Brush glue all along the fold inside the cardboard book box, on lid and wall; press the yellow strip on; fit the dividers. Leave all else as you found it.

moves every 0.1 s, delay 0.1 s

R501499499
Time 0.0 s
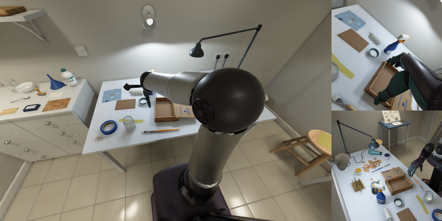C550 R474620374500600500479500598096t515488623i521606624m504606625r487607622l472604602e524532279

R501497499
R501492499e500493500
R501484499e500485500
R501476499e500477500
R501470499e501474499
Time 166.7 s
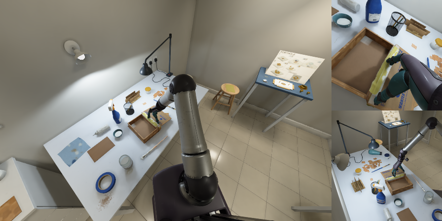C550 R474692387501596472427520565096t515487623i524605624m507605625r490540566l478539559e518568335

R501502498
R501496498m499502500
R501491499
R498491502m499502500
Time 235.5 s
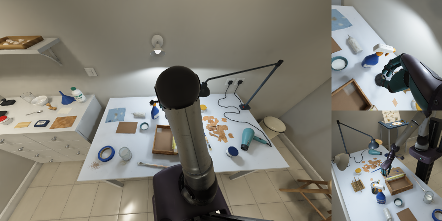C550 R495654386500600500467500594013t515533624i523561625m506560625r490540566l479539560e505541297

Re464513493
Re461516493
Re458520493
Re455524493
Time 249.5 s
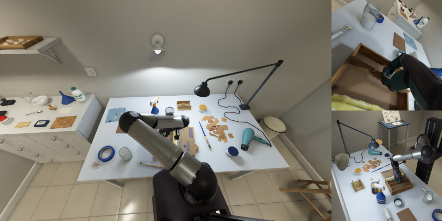C550 R498698351495600499401495514000t515538624i523553625m506554625r490542557l478542552e464602316

R501513499
R501511499
R501507499
hold
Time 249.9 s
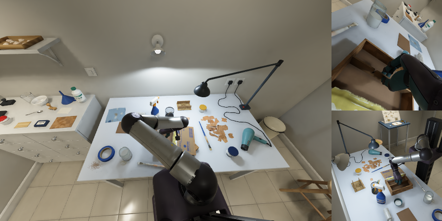C550 R498702351495600499401495509000t515538624i523553625m506554625r490542557l478542552e464605318

R501501500
hold
hold
hold
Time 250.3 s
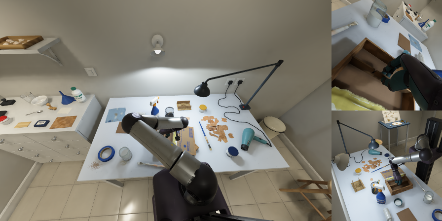C550 R498703351495600499401495509000t515538624i523553625m506554625r490542557l478542552e464606318

Rt500502499i500498499m500498499
Rt500499500i500499500m500499500
Rt500498500i500502500m500502500
Rt500496500i500505500m500505500
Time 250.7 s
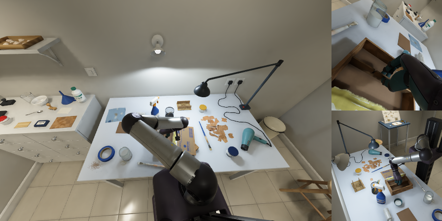C550 R498703351495600499401495509003t515536624i524554626m507554625r490542557l478542552e464606318

hold
Rt500498500i500506500m500505500r500499502l500499501
Rr500499505
Rr500499504l501498503
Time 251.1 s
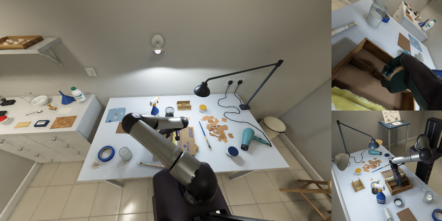C550 R498703351495600499401495509012t515534624i524560625m506560625r490541559l478541553e464606318

R501492500t500499501l501498504
R501478501500502500500r500500502l501499506
R502468504500507500500r500500502l500500504e498477491
R504464509500514500500r500500502e499474490
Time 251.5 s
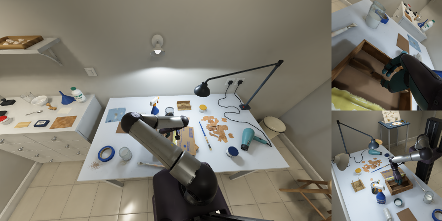C550 R498699351495600499401495511013t515533625i524561625m506561625r490541563l479539558e464604317

R505468514500519500500r500500502l500500501
R505472516500522499500
R505475517499523499500
R506476517499524499500r500499501
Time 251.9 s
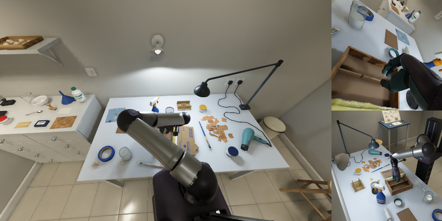C550 R499687357496600500407496536014t515533625i524561625m506561625r490541565l478539559e464593313

R506476517500523500500e497479485
R506476516500523499500r500499501e497482483
R505476516500523499500e496483481
R505476517500524499500e496483480
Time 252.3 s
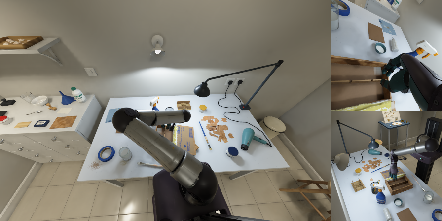C550 R501679363496600500420497560014t515533625i524561625m506561625r490540566l478539559e463586308

R506477518500524499500e497485481
R506477519500523499500e496487481
R507477522500523499500e497489483
R507477524500523499500e497491484
